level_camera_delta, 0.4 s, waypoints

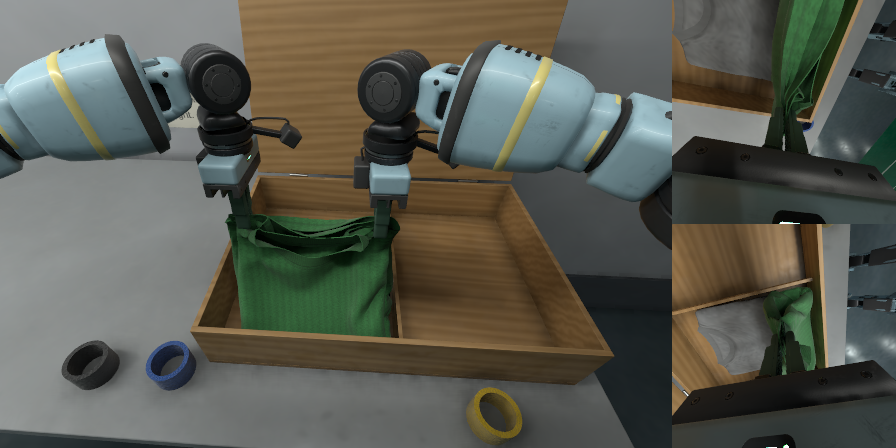R 70 335 353, 0 100 -10, -5 -10 -99, 7. L -147 333 371, -1 99 -10, -6 -10 -99, 5. Base. Head 6 43. Camera 600, 0 68 73, 100 0 0

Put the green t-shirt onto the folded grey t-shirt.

R502531534497500501498 L501531533498500500497 B500500500 E500501
